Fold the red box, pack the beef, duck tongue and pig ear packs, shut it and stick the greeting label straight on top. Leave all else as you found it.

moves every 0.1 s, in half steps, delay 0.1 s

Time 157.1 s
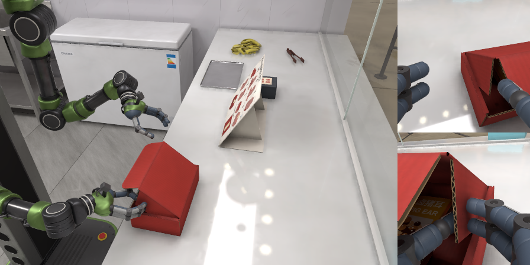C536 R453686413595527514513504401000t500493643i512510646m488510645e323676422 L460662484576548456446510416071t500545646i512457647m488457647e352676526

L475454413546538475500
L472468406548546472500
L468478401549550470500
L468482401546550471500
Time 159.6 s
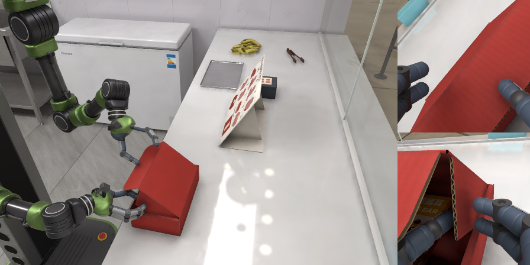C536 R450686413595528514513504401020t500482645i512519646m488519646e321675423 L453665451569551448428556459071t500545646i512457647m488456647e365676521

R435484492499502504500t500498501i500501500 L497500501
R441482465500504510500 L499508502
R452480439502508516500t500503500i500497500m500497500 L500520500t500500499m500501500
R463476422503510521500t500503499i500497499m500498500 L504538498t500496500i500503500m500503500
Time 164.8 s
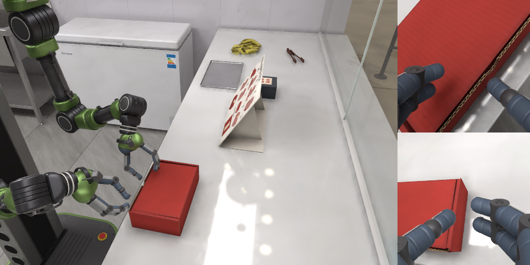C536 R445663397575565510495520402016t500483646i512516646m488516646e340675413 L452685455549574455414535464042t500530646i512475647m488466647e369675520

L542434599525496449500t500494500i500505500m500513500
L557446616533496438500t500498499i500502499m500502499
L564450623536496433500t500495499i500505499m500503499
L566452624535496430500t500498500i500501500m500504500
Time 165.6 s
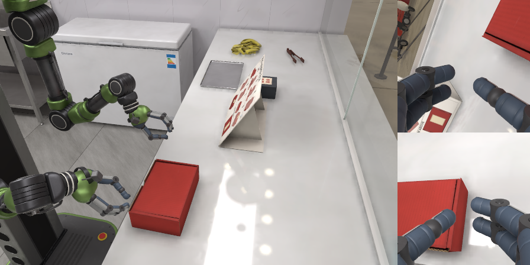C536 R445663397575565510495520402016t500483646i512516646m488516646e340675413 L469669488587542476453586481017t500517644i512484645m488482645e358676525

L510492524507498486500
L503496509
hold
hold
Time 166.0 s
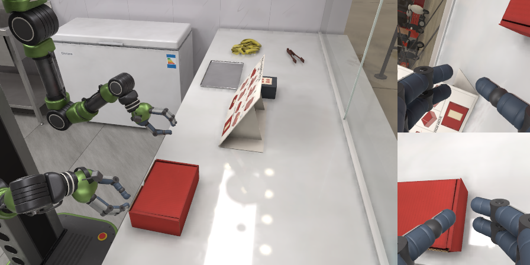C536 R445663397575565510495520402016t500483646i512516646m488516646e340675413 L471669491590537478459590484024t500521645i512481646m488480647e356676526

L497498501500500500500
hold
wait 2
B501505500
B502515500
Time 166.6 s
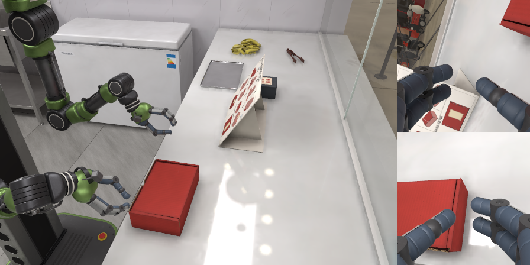C536 R445663397575565510495520402016t500483646i512516646m488516646e340675413 L471668491590537478459590484024t500521645i512480646m488480647e357676526

B503527500
B504538501
B506547501
B507555501
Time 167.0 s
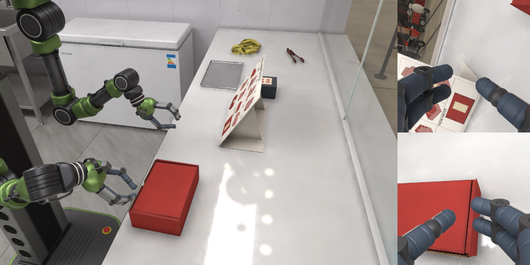C536 R451663412575565510495520402016t500483646i512516646m488516646e346675428 L476668506590537478459590484024t500521645i512480646m488480647e362676540

B507560500
B507564500
B508566501
B508567501
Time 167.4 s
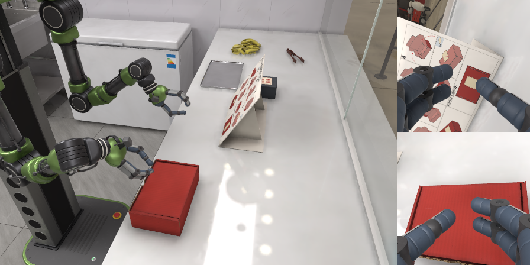C536 R460663437575565510495520402016t500483646i512516646m488516646e355675453 L486668532590537478459590484024t500521645i512480646m488480647e371676566

L499500502 B508565501
B507562501
B507556501
B506548500
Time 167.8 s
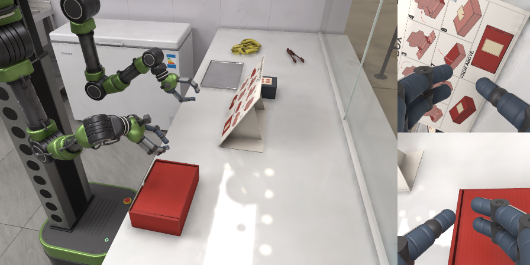C536 R470663464575565510495520402016t500483646i512516646m488516646e364675478 L495669558590538478459589483024t500521645i512480646m488480647e380676591

B505539500
B503529500
B502519500
hold
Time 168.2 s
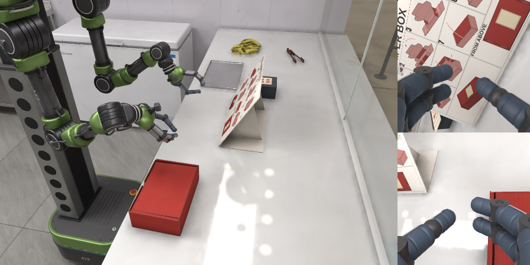C536 R475663476575565510495520402016t500483646i512516646m488516646e369675491 L500669571590537478459589483024t500521645i512480646m488480647e385676604

hold
hold
hold
hold
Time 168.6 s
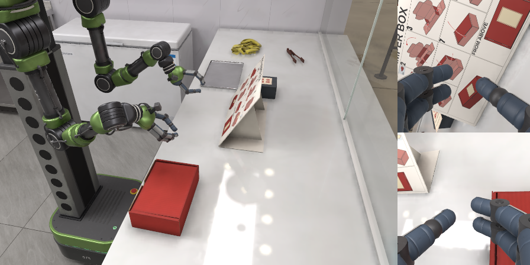C536 R474663475575565510495520402016t500483646i512516646m488516646e369675491 L499668570590537478459590484024t500521645i512480646m488480647e385676604

hold
hold
hold
hold
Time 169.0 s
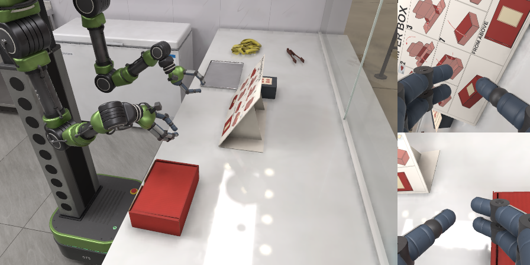C536 R475663476575565510495520402016t500483646i512516646m488516646e369675491 L500669570590537478459590483024t500521645i512480646m488480647e385676604

L515500517503500499500
L535500541506502499500
L566502574508504498500
L588504598511504498500
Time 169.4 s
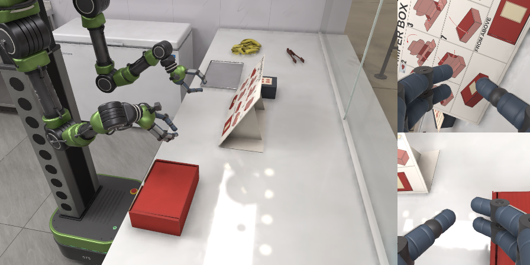C536 R474663476575565510495520402016t500483646i512516646m488516646e369675491 L504669575590538478459590486024t500521645i512480646m488480647e388676604

L604504617512504496500
L610506623515504496500
L612506627515504496500
L612504627515504496500
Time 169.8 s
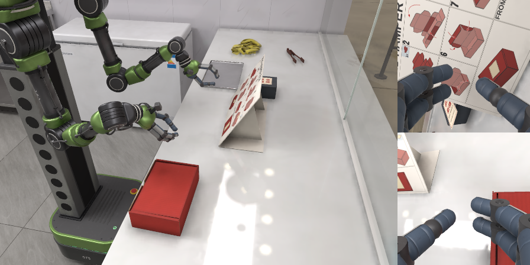C536 R475663476575565510495520402016t500483646i512516646m488516646e369675491 L521670594590538478460592494024t500521645i512480646m488480647e402674605

L614504628515504496500
L612504627517504497500
L610504623517502497500
L603502616515502496500
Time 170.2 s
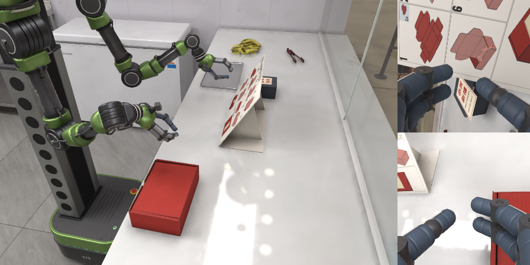C536 R475663476575565510495520402016t500483646i512516646m488516646e369675491 L539671614590538479462592502024t500521645i512480646m488480647e418670611

L581502594512502496500
L558500568509502497500
L534500540
hold
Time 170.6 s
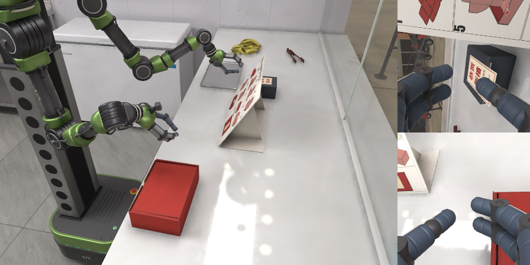C536 R475663476575565510495520402016t500483646i512516646m488516646e369675491 L550671626590537479464593508024t500521645i512480646m488480647e428665616

hold
hold
hold
L504514508499500494500
L510534517498500489500
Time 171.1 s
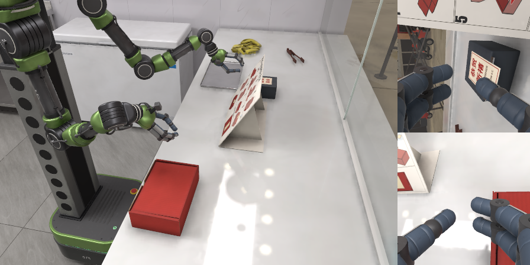C536 R475663476575565510495520402016t500483646i512516646m488516646e369675491 L551672627591537480464593508024t500521645i512480646m488480647e429665616

L520562528496500481500
L527584538494498474500
L533600544492498468500
L535602548492498466500
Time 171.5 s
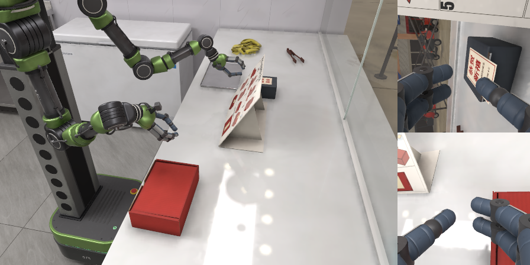C536 R475663476575565510495520402016t500483646i512516646m488516646e369675491 L555681632594527479474596506024t500521645i512480646m488480647e426666617

L537584537492498468500
L539558524495498472500
L540532508496498478500
L543514498496498481500
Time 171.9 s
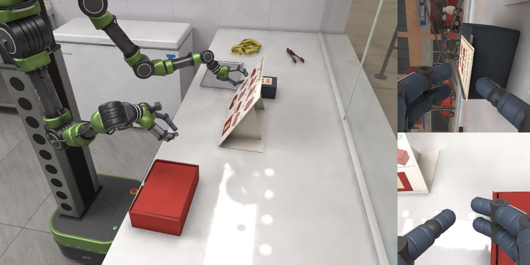C536 R475663476575565510495520402016t500483646i512516646m488516646e369675491 L561694637597510478490599502024t500521645i512480646m488480647e428664620

L537504491497500483500
L529502493497500486500
L518500495
hold
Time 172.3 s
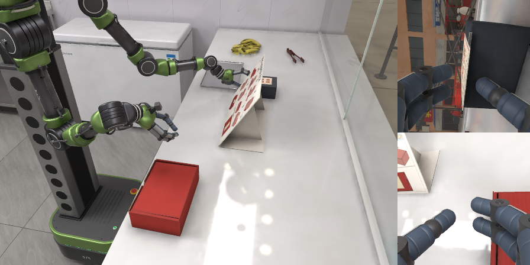C536 R475663476575565510495520402016t500483646i512516646m488516646e369675491 L567695636598501478499600500024t500521645i512480646m488480647e433661621

hold
Lt500497500i500503500m500504500
Lt500496500i500504500m500505500
Lt500496500i500504500m500505500
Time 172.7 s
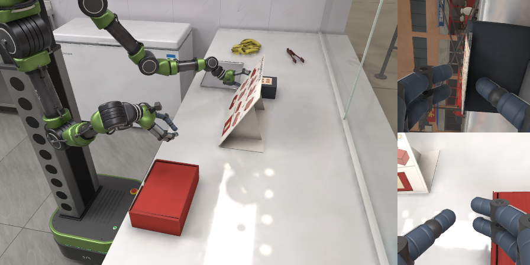C536 R475663476575565510495520402016t500483646i512516646m488516646e369675491 L568695636598500478500600500021t500520645i512481646m488482647e433661621

Lt500496500i500504500m500505500
Lt500496500i500504500m500505500
Lt500496500i500504500m500505500
Lt500496500i500504500m500505500
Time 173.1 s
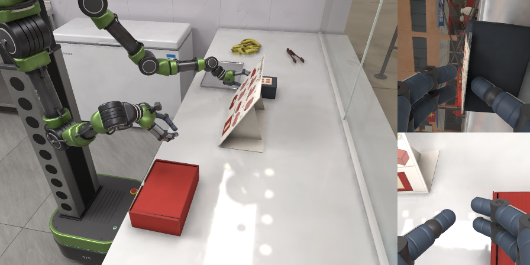C536 R475663476575565510495520402016t500483646i512516646m488516646e369675491 L568695636598500478500600500011t500515645i512486646m488487647e433661621

Lt500496500i500504500m500506500
Lt500496500i500504500m500506500
Lt500496500i500504500
Lt500496500i500505500
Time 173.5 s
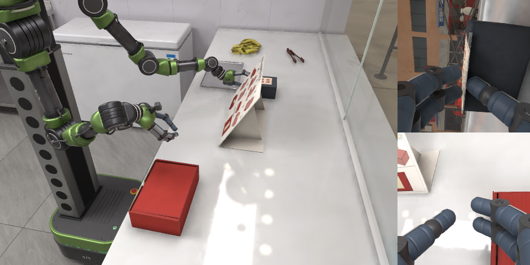C536 R475663476575565510495520402016t500483646i512516646m488516646e369675491 L568695636598500478500600500001t500510645i512491646m488494647e433661621

Lt500496500i500505500
Lt500499500i500500499m500503499
Lt500497498i500502499m500506498
hold
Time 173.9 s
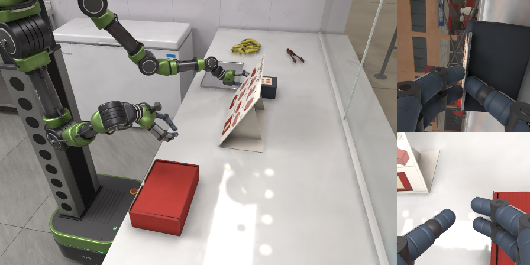C536 R475663476575565510495520402016t500483646i512516646m488516646e369675491 L568695636598500478500600500000t500509646i512493647m488493648e433661621

Lt500495498i500503499m500506498
hold
hold
hold
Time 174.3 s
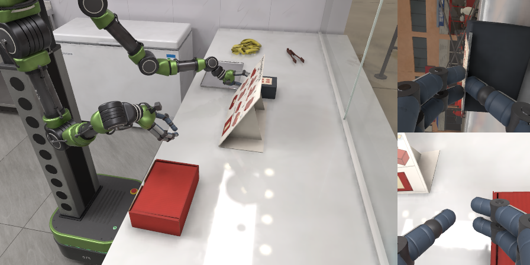C536 R475663476575565510495520402016t500483646i512516646m488516646e369675491 L568695636598500479500600500000t500509645i512494646m488494647e433661621

hold
hold
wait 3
L493494500
L487492501
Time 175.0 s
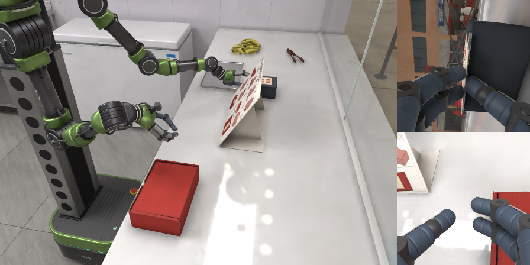C536 R475663476575565510495520402016t500483646i512516646m488516646e369675491 L568695636598500479500600500000t500509645i512494646m488495647e433661621

L476486503
L467480506
L456464509
L451450508
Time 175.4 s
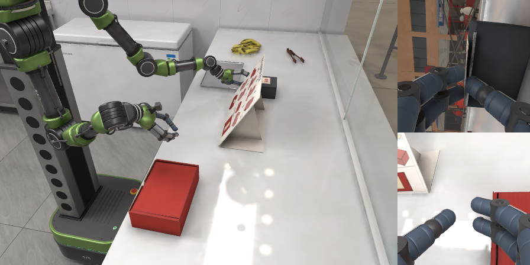C536 R475663476575565510495520402016t500483646i512516646m488516646e369675491 L564692637598500479500600500000t500509646i512494646m488496647e429664620

L432442504
L408440503
L388440501
L377438499
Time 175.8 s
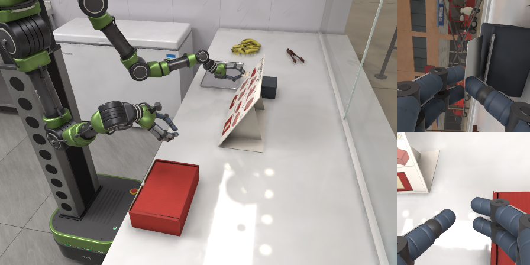C536 R475663476575565510495520402016t500483646i512516646m488516646e369675491 L552683638598501479499600500000t500509646i512494646m488496647e417669617

L375440492
L378444485
L389454461
L401464435
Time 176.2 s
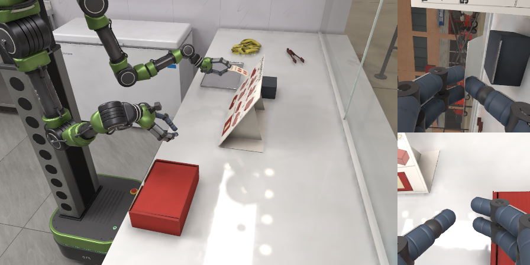C536 R474663476575565510495520402016t500483646i512516646m488516646e369675491 L533675636598501479499600500000t500509646i512494646m488496647e402674612

L416476402
Rt500497500i500503500m500503500 L431484378500502500500
L439490362
R504500505501500503500 L443494353
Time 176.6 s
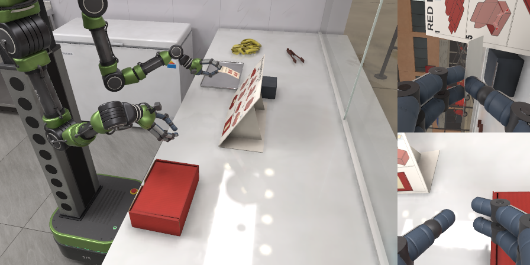C536 R475663476575565510495520402020t500481646i512518646m488518646e369675491 L521672618598501479499600501000t500509646i512494646m488496647e388676605

R519500525507502512500 L444496351499502502500
R538502547513502523500 L444496351
R554504563516504533500 L444494351501502503500
R561504570519504537500 L444496351
